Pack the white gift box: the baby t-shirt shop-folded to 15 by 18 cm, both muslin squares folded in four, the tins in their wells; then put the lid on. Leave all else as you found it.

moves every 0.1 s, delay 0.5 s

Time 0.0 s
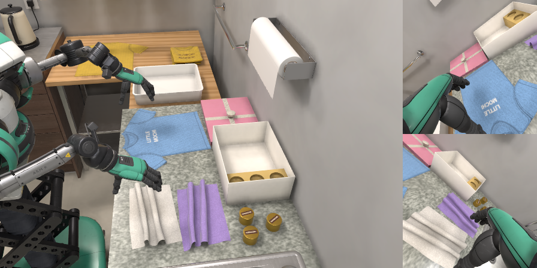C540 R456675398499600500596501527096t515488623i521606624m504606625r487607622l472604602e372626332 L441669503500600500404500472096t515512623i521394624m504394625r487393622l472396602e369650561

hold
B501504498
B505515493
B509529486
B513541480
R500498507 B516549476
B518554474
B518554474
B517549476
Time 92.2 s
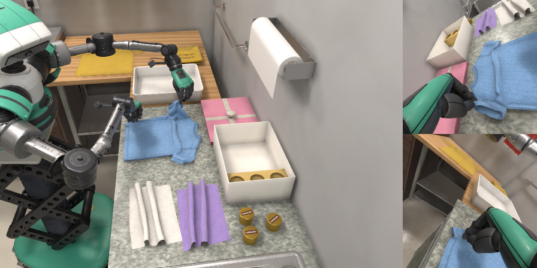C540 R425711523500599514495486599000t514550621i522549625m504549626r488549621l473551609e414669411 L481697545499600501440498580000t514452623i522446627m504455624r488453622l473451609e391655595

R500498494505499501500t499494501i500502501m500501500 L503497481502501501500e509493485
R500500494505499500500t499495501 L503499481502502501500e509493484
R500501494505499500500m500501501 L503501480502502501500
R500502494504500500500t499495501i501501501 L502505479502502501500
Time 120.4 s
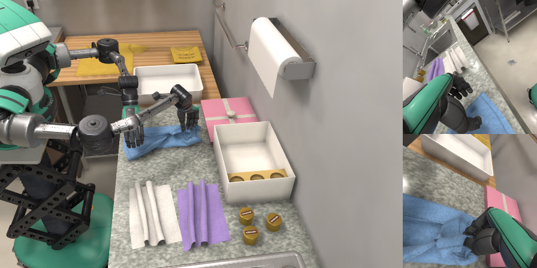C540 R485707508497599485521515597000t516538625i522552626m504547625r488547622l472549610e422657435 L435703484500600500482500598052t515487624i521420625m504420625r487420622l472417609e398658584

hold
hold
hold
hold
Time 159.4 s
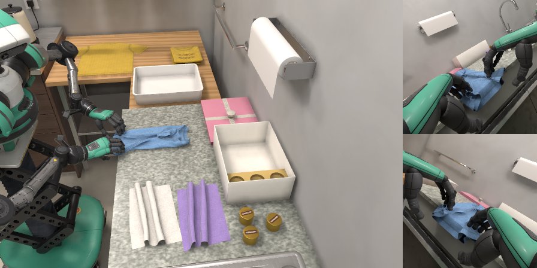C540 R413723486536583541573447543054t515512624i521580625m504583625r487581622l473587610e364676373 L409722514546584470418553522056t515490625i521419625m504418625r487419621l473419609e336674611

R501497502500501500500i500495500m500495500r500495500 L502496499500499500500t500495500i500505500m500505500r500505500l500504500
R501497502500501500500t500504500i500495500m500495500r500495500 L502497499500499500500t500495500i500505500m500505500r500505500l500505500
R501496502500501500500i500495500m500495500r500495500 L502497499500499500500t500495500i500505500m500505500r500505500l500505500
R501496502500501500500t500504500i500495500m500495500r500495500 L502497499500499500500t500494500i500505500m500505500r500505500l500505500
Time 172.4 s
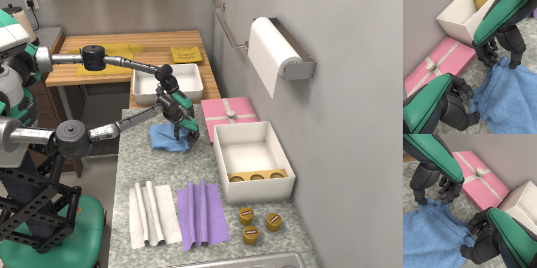C540 R485711496481598502587516546031t515524624i521570626m504570626r488571622l473572610e405660432 L480711526483598493404484521032t515477624i521429625m504430625r487430622l472428610e387658566

hold
R500495499500500499500t500497500i500503500m500502500r500503500l500503500 L500495500501500498500
R500489499501501496500t500492500i500508500m500508500r500508500l500509500 L501489500501500496500
R501481499501501493500t500491500i500509500m500509500r500509500l500509500 L501483501501500493500
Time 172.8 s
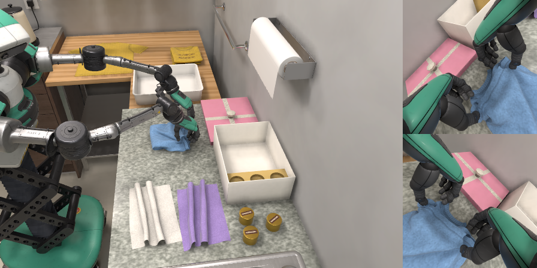C540 R485712496482598503587514546031t515524624i521570626m504570626r488571622l473572610e405660432 L481711526484598492403486521031t515476624i521430625m504430625r487430622l472428610e386658567

R500476499501502492500 L499478501501500491500e494489519
R498477500501503491500 L498476503501500491500
R496482500501503491500 L497476505501501493500
R491486500501504492500e497493482 L493477512502502495500
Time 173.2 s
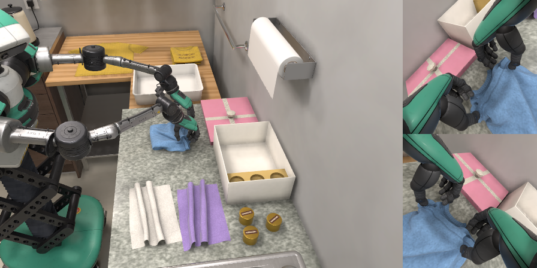C540 R485711496484599503588513546032t515523624i521571626m504571626r488571622l473573610e405660431 L481711526485599493403487521031t515476624i521430625m504430625r487430622l472428610e386658567

R485489501500506494500e496493482 L488479520502503496500
R478491502500507495500e496495483 L483480527501504496500
R474494503500507495500e496497484 L479483531501504497500
R474495503500507496500 L477484533501504498500
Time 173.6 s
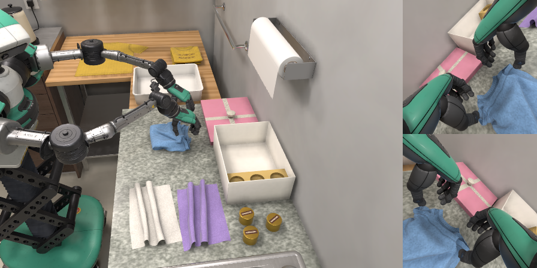C540 R486702496496600504590502544049t515515624i521579626m504579626r488580622l472581610e404657424 L481702527497600495402499521031t515476624i521430625m504430625r487430622l472428610e384654574

R473497503500506497500 L476486532
R475499503500505497500 L477488528500502500500
R477501504500505496500 L477489525500501500500
R477502505500505496500 L476490524
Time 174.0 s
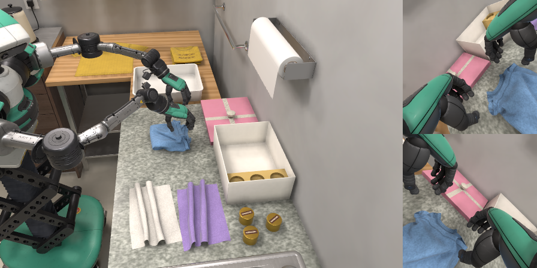C540 R480697496507600505593492536050t515514624i521579626m504579626r488580622l472581610e403655416 L477693534505600497403505525031t515476624i521430625m504430625r487430622l472428610e378651585

R477503506500505497500 L475490523500500500500
R477504506501504497500e500500500 L473491522
R477506507501504497500 L472492522499500500500
R478507507500504497500 L471493520
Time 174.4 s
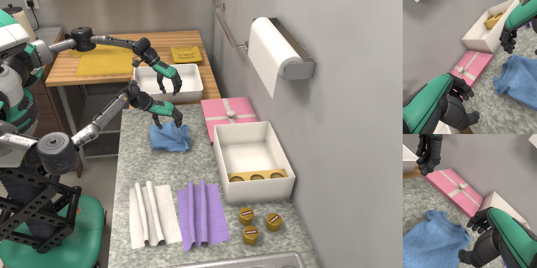C540 R469696497514599504595485527050t515514624i521579626m504579626r488580622l472581610e401655411 L467686548508600498405508529031t515476624i521430625m504430625r487430622l472428610e367650598

R479508508500503498500 L472494518
R481508507500502498500 L475495515
R484507506500502499500 L479497513
R489505504501502499500 L485499509
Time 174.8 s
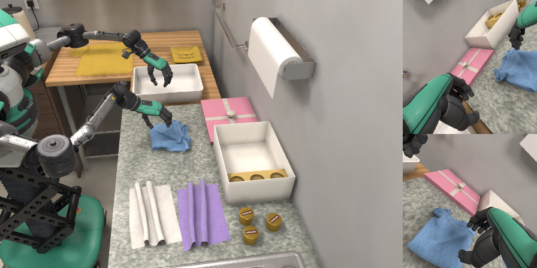C540 R459697500520598504596479520050t515514624i521579626m504579626r488580622l472581610e401656410 L456682558509600498405509529031t515476624i521430625m504430625r487430622l472428610e356649606

R493503503 L490499505
R496502501 L495499502
hold
R500500500
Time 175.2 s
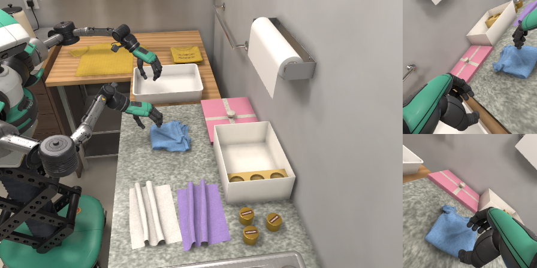C540 R450700503525597504596475515050t515514624i521579626m504579626r488580622l472581610e401658412 L444680566509600497405509529031t515476624i521430625m504430625r487430622l472428610e343649613

hold
hold
R500499500 L500499501
Re502500500 Le500500501
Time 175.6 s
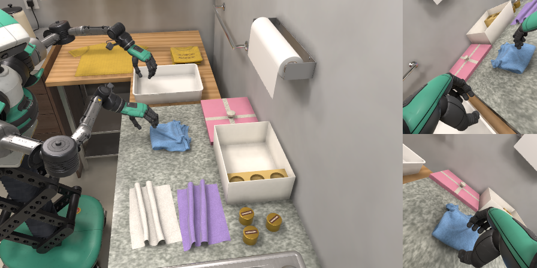C540 R447702504526596504596474513050t515514624i521579626m504579626r488580622l472581610e402659413 L439679569509600497405509529031t515476624i521430625m504430625r487430622l472428610e338649614

R500498500e504503500 L500498500e501504501
Re505508499 Le502510501
Re505509499 Le503512501
Re506511500 Le504514501
Re507513500 Le505516501
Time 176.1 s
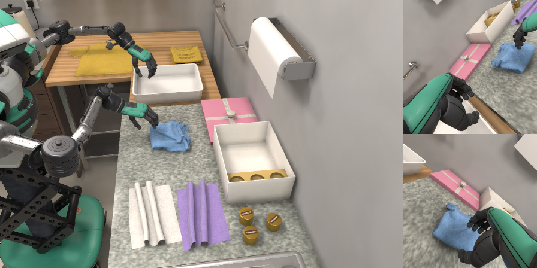C540 R447702504526597504596474513050t515514624i521579626m504579626r488580622l472581610e402659413 L439679569508600497405509529031t515476624i521430625m504430625r487430622l472428610e338649614

Re508514500 Le506518501
R500498499e508515501 Le507519501
Re508516501 Le508520501
Re509515502 Le509519501
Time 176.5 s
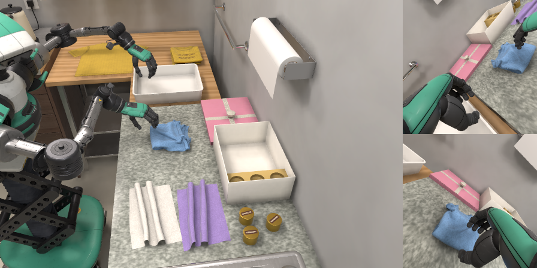C540 R447702504526597504596474513050t515514624i521579626m504579626r488580622l472581610e404662413 L440679569508600497405509529031t515476624i521430625m504430625r487430622l472428610e339653615

Re510516503 Le510520501
R499500500e509516503 Le511520500
Re509515504 Le510518500
Re508513504 L500499500e509515500
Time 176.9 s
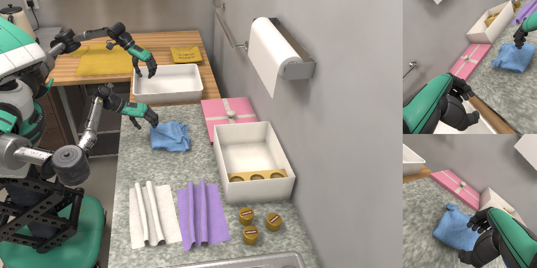C540 R447702504526597504596474513050t515514624i521579626m504579626r488580622l472581610e407668413 L439679569508600497405509529031t515476624i521430625m504430625r487430622l472428610e342660615

Re507512504 Le509514500
R500499500e505508503 L500500500e507511500
R500502500e504507502 Le505508500
Re503505502 L500501500
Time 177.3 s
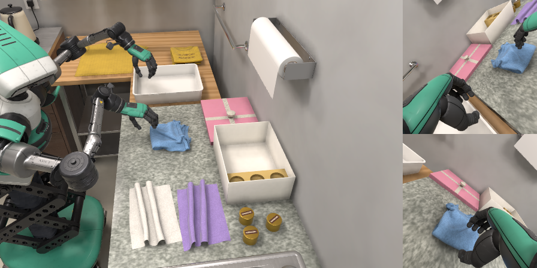C540 R447702504526597504596474513050t515514624i521579626m504579626r488580622l472581610e411676414 L439679569508600497405509529031t515476624i521430625m504430625r487430622l472428610e346669615

hold
hold
hold
hold
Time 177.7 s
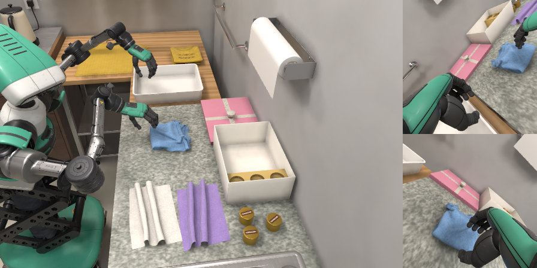C540 R447702504526597504596474513050t515514624i521579626m504579626r488580622l472581610e414681415 L439679569508600497405509529031t515476624i521430625m504430625r487430622l472428610e349675615

R500501500 L500501500
Rt500503500i500497500m500497500r500498500l500499500 Lt500499500i500502500m500502500r500503500l500502500
R502500498500498500500t500509500i500492500m500492500r500492500l500494500 L501501499500501500500t500496500i500505500m500505500r500506500l500505500
R504500494499496500500t500512500i500488500m500488500r500488500l500490500 L503502497500503500500i500505500
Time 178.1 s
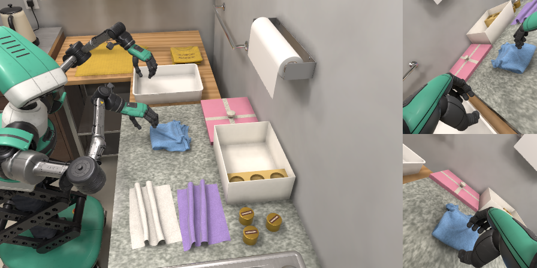C540 R447702504526597504596474513050t515514624i521579626m504579626r488580622l472581610e415682416 L439679569508600497405509529031t515476624i521430625m504430625r487430622l472428610e350676615

R506500490499493501500t500511500i500487500m500487500r500488500l500490500 L507504494500505500500t500496500i500505500m500505500r500505500l501505500
R509500487500491502500t500510500i500494500m500494500l500490500 L510507493500507499500t500496500i500504500m500504500
R513500484499488502500t500503500i500494500m500494500r500494500l500495500 L513509491500509499500
R515501481499486502500t500503500l500495500 L514511490500510500500m500501500
R516501480499484503500t500505499i500495499m500497499 L515512489500511500500t501490497i500506498m500503499
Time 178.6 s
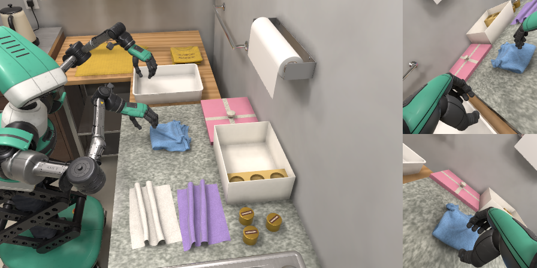C540 R447702504526597504596474514044t515517624i521576626m504576626r488577622l472580610e414682415 L440679569508600497405509530028t515475624i521432625m504432625r487433622l472430610e350677615

R517500479499482503500t500501500i500499500 L516514488500512499500t500499500i500501500m500501500
R517500480499482502500t500501500 L517514487500512499500t500494498i500503499m500502499
R517501481499482502500i500501500 L516515488500512500500t499504502i500497501m500498501
R517501482499482502500 L516515488499513500500
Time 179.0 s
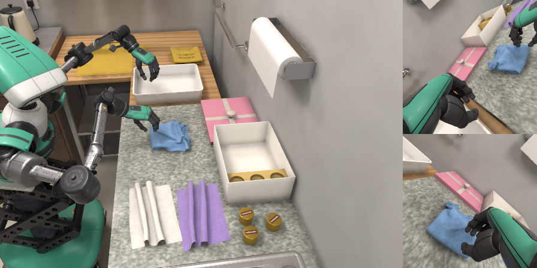C540 R450702500523597506594476525021t515529624i521565626m504565626r488566622l472568610e411684406 L443682567509600496408509538018t515471624i521437625m504437625r487437622l473435610e354677614

R517501483499482502500e494500492 L516516489499513499500i500497501
R516502485498482501500 L515516489500512499500
R516502487498482501500 L514516488500512500500
R516502488499482501500 L514517488500513500500
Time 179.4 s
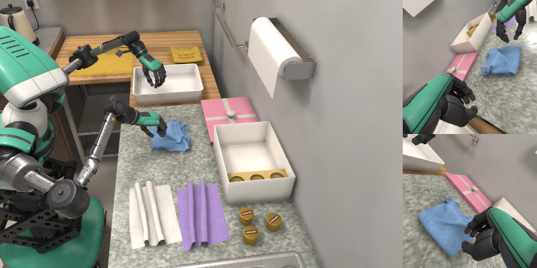C540 R458702490517598509584481551015t515532624i521562626m504562625r488563622l472565610e405687396 L451688561508600495417509555011t515466623i521441625m504439625r487437622l473435610e361679612

R516503489499482501500 L514517489500513499500
R515506491499482501500 L514518489500512499500
R514510492499482500500 L513518489500512500500
R514514492499482500500 L513519489500512500500e517504485
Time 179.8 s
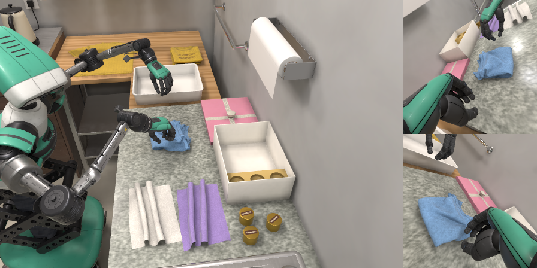C540 R465703483511599511567485572015t515532624i521562625m504562625r488563622l472565610e403688392 L458695556507599493429510570016t515469625i521438626m504438626r487437622l473435610e368682608

R514517493498482500500 L513519489500512500500
R513519495499483500500 L511519490500512500500
R512519496499484500500 L510518490500511500500
R510518497499487499500 L509516492500509500500
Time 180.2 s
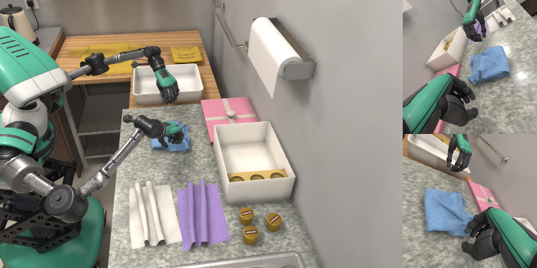C540 R471704479506599512548487587015t515532624i521562625m504562625r488563622l472565610e405690395 L463701551506599492442510581016t515469625i521438626m504438626r487437622l473435610e376685602

R508515498499489499500 L507513493500507500500
R505511498499492500500 L504509495500505499500
R503507499499494500500 L503506497500504499500
L501503499
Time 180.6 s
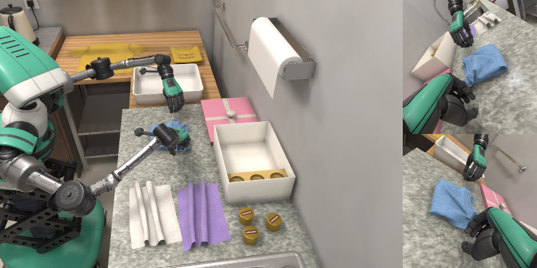C540 R478712476502599512520488597015t515532624i521562625m504562625r488563622l472565610e409692402 L469711546504600491460510591016t515469625i521438626m504438626r487437622l473435610e384687595

hold
hold
L500500500
Rt499500500
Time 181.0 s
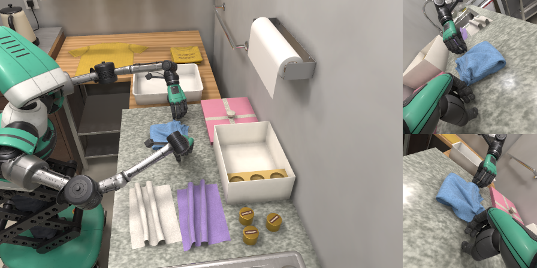C540 R481718474500599511503489599015t515532624i521562625m504562625r488563622l472565610e412694409 L473717543503599490471510595016t515469625i521438626m504438626r487437622l473435610e388689589

R500501502 L500500499
R500501504500499500500 L501500497500501500500
R500501507t499500500 L501500494
R499501509500499500500 L501500492500501500500
R499501511500499500500 L501500492500501500500
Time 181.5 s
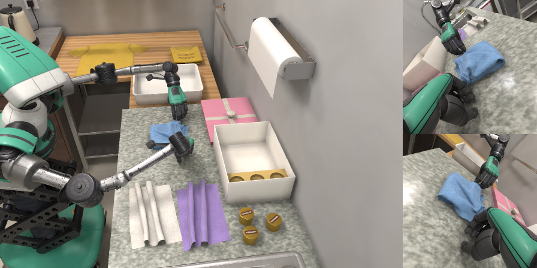C540 R482719474500599510500490599015t515532624i521562625m504562625r488563622l472565610e412693410 L473718542503599490473510596016t515469625i521438626m504438626r487437622l473435610e389689588

R498501511501499500500e502497504 L501500493500501500500
R498501511501499500500 L501500493500502500500
R498501511500499500500t501501500 L501500493
R499500511500499500500 L501500494500501500500
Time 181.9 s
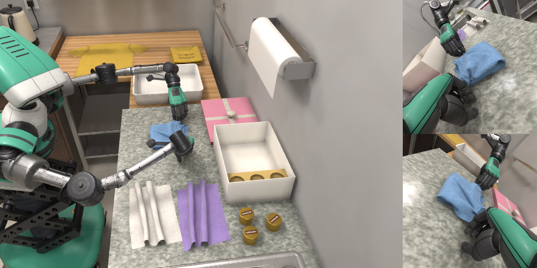C540 R482719476500600510499490600016t515531624i521562625m504562625r488563622l472565610e413693412 L473718541503599490474510596016t515469625i521438626m504438626r487437622l473435610e390690587

R499499511500499500500t501502500 L501500495500501500500
R499498510500499500500 L500500495
R498496509 L500500495500501500500
R498496507501499500500t500499500
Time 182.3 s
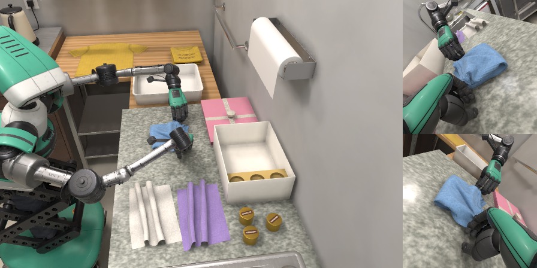C540 R481719481500599510498490599016t514531624i521562625m504562625r488563622l472565610e414692414 L474718537503599490476510597016t515469625i521438626m504438626r487437622l473435610e391689585

R499497505t500499500 L500500498t501499499
hold
hold
R500499500
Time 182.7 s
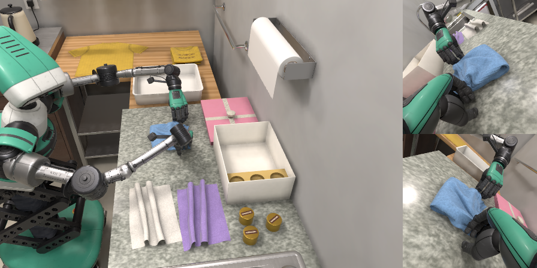C540 R480719485499600510496490599015t515532624i521562625m504562625r488563622l472565610e415692417 L474718535503600490477510597016t515469625i521438626m504438626r487437622l473435610e392689584

hold
hold
R500501499 Lt500501501
R500503498
R500505497
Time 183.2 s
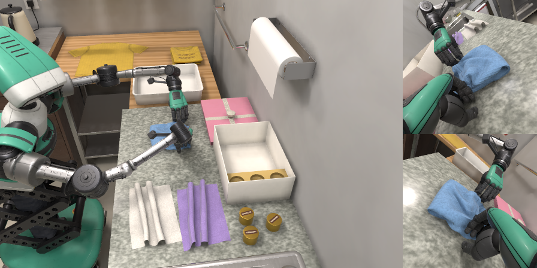C540 R480718487499599511495489599015t515531624i521562625m504562625r488563622l472565610e415692418 L474718534503600490478510597015t515468624i521438626m504438626r487437622l473435610e392689583

R500505498
hold
hold
hold
R499502501
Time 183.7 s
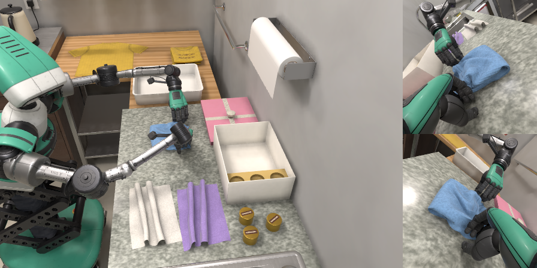C540 R480719486499599511495489599015t515531624i521562625m504562625r488563622l472565610e415692418 L474718534503600490478510597015t515468625i521438626m504438626r487437622l473435610e392689583

R499502503
R499502505
R499502507
R499502508 Lt499500499
R499502508500500500500t501501500
R499502507
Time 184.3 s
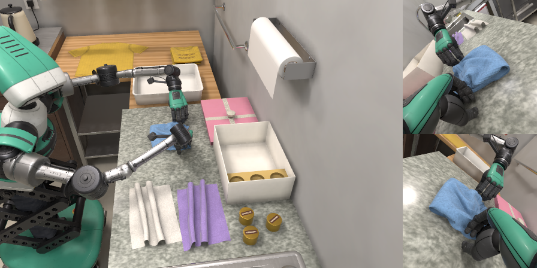C540 R480719486499599511495489599015t515532624i521562625m504562625r488563622l472565610e415692418 L474718534503600490478510597016t515469625i521438626m504438626r487437622l473435610e392689583

R499502505
R499502503t501502500m500500501 Lt500500501
hold
hold
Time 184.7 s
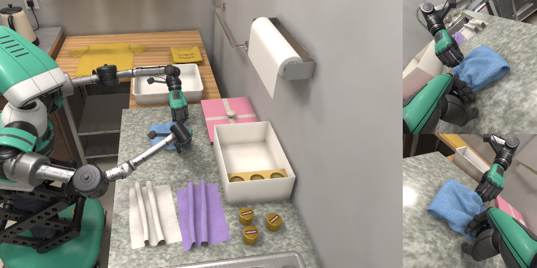C540 R480719488499599510495490599017t515530625i521562625m504562625r488563622l472565610e415692419 L474718534503600490478510597016t515469625i521438626m504438626r487437622l473435610e392689583

Rt501503499 Lt501500500
hold
R500500501t501497499i500505500m500505499r500505500l500505500 L500499501
R500496500t501489500i500511500m500511500r500511500l501510500 L500497502
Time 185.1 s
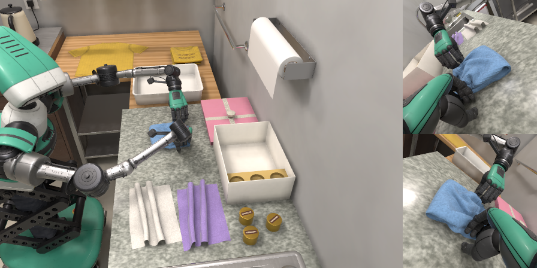C540 R480719490500599510495490599017t515530625i521562625m504562625r488563622l472565610e415692420 L474718534503600490478510597016t514469624i521438626m504438626r487437622l473435610e392689583

R499488499500501500500t500483500i500515500m500515500r500511500l500515500 L499494504500499500500
R499481498500502500500t499487500r500511500 L498491506500498500500
R499478497500503500500t499493500 L497488508500497500500
R498478497500504500500 L497486510500496500500
R497480498500506500500 L497485512500495500500e493492511
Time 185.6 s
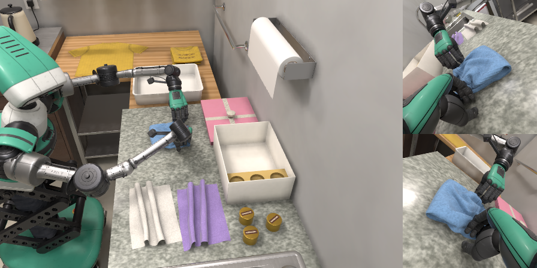C540 R480719490499599510495490599016t515532624i521563625m504563625r488564622l472566610e415692420 L474718534502600490478510597016t515469625i521438626m504438626r487437622l473435610e392689583

R495483500501508500500e497494487 L496484513500494500500
R492486501501511500500e495496482 L493484513500493500500
R490487500501514499500e493498479 L492483514500491500500
R488488501502515499500e492499478 L490485514500490500500
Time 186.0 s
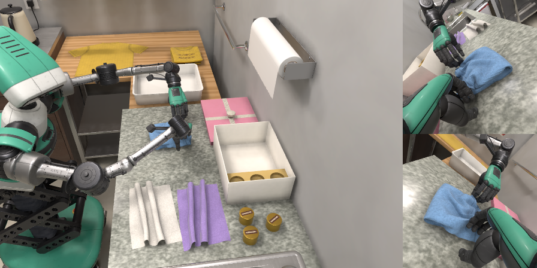C540 R480712490500599510498490599046t515516624i521577625m504577625r488577622l472580610e415690419 L474715537503600490475510596016t515469625i521438626m504438626r487437622l473435610e391688585

R487489501502516500500 L489484514500490500500
R485492502502518500500 L489485513500490500500
R484493503503519499500 L489485513500490500500
R484494503503518499500 L487486513500490500500
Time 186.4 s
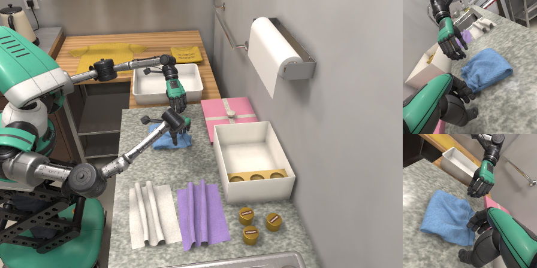C540 R478706489501599511508489599047t515515624i521578625m504578625r488578622l472580610e414687414 L472709542503600491468510594016t515469625i521438626m504438626r487437622l473435610e388685590

R485495503502518500500 L487486513500490500500
R485497504502517500500 L487487513500490500500
R486500505502516499500 L487487512499491500500
R486500505501516499500 L487487512500491500500
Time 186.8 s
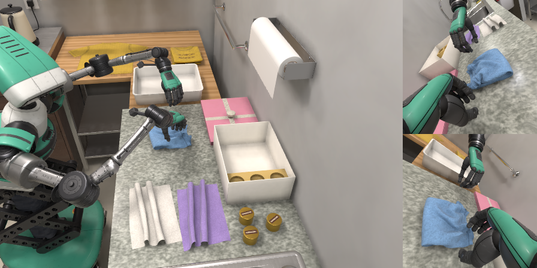C540 R472700490505599512535487593047t515515624i521578625m504578625r488578622l472580610e410687405 L468701549505599491453510587016t515469625i521438626m504438626r487437622l473435610e381683598

R486500506501516499500e499492498 L486487512500491500500
R486501507501516499500 L485487511500491500500
R486501508501516499500 L484488511500491500500
R486501509501516499500 L484488511499491500500
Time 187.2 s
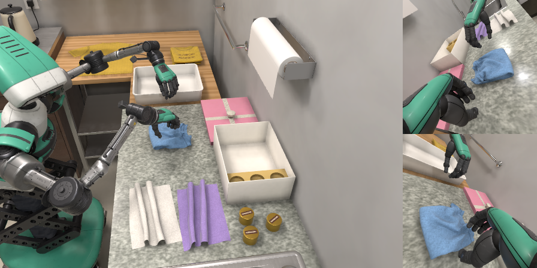C540 R466699492510599514558483580047t515515624i521578625m504578625r488578622l472580610e407686398 L462695554507599492440510579016t515469625i521438626m504438626r487437622l473435610e374681604

R485503510501516499500 L483489511499491500500
R486504510501515499500 L483489510500491500500
R486504510501515499500 L483489509500491499500e480496508
R487505510500514498500 L484490508499492499500e481495507
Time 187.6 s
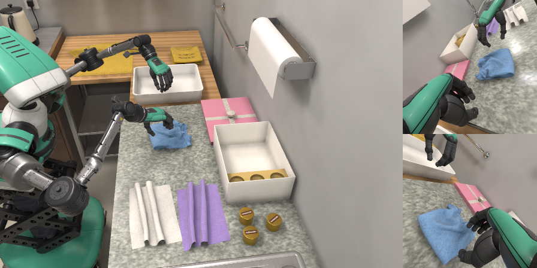C540 R460699494516598512575480563047t515515624i521578625m504578625r488578622l472580610e406683397 L456690560508599493429511570016t515469625i521438626m504438626r487437622l473435610e367680609

R488504510500513498500 L485492508499493500500
R490505509500511499500 L487494507500494500500
R492505508500509499500 L489494506500494500500
R493505506500507499500 L491495504500496500500
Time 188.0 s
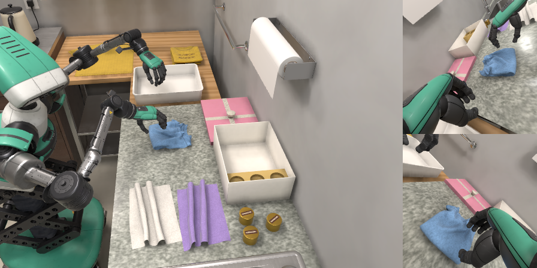C540 R455700498520598510587478545047t515515624i521578625m504578625r488578622l472580610e409682401 L450686564510599493421512560016t515469625i521438626m504438626r487437622l473435610e359679613

R495503504500505500500 L493496502500498500500
R497501502500503500500 L496498501500499500500
L498499501500499500500
hold
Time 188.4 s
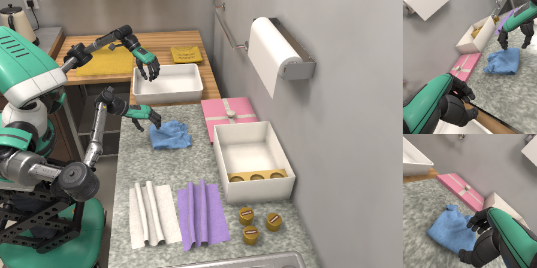C540 R450702502524597507593475526047t515515624i521578625m504578625r488578622l472580610e412680409 L443682567512599493415513551016t515469625i521438626m504438626r487437622l473435610e351678615

hold
hold
R502503501500499500500
R504507502
